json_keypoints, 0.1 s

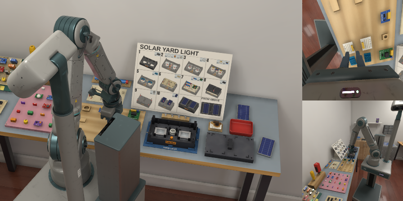R 82 -319 70, 0 0 -100, 13 -99 0, 20. Base. Camera -643 791 1453, 32 -65 -69, -88 -47 3
{"arm": {"points": [82.9, -319.9, 190.2, 79.8, -299.4, 70.3, 84.9, -339.3, 70.1]}, "base": [0.0, 0.0, 0.000]}

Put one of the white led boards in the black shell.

{"arm": {"points": [83.8, -319.5, 175.1, 78.6, -299.2, 55.2, 89.6, -337.9, 55.0]}}
